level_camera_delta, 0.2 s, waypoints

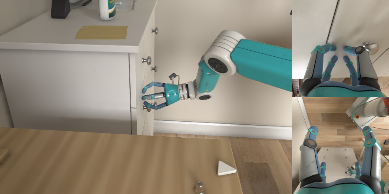R 591 232 1048, 0 100 1, -78 0 -63, 126, tips 0 -73 123, 72 0 123, 0 72 123, -72 0 123. L -2 513 961, -97 22 10, 18 38 91, 25, tips 0 19 124, 22 0 122, 0 -19 123, -20 0 123. Camera 1212, 0 47 88, 100 0 0

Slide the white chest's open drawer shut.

R498501501500500500500 L488505498500499499499t500500500i500500502m500500501r500500500
